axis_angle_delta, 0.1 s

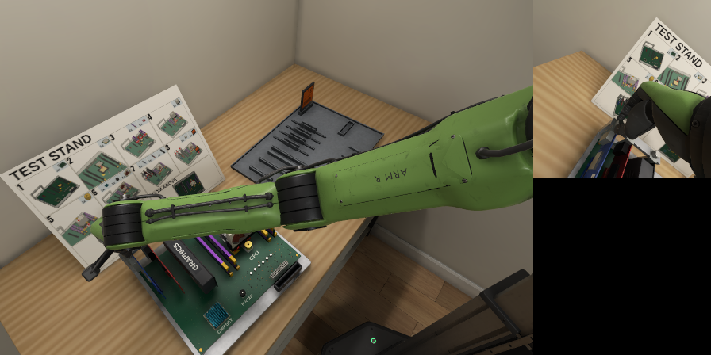R 557 -517 112, 0 0 -100, 48 -87 0, 2, tips 14 34 125, 17 57 126, 6 45 70, -10 41 63. Base. Camera 390 -117 730, -25 -57 -78, -91 41 0

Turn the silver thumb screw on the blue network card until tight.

position: 0.0 0.0 0.0; rotation: 0.93 -0.25 0.27 0.1; gripper: 0.0; thumb: 0.4 0.0 -0.1; index: -0.1 0.2 0.0; middle: 0.0 0.0 -0.1; ring: 0.0 0.0 0.0
base: 0.0 0.0 0.0
